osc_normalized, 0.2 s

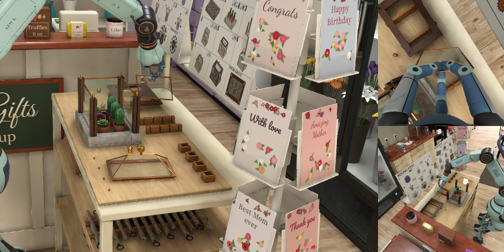R 580 185 1031, 27 39 -88, 47 -85 -23, 0, tips 0 -7 145, 6 1 145, -7 5 147. Base. Camera 3 -1603 1617, 35 86 -38, 93 -35 7

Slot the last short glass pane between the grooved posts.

[-0.126, 0.000, 0.255, 0.000, 0.000, 0.000, 0.63, 0.000, 0.000, 0.000, 0.000, 0.000, 0.000, 0.000, 0.000, 0.000, 0.000, 0.000, 0.000]
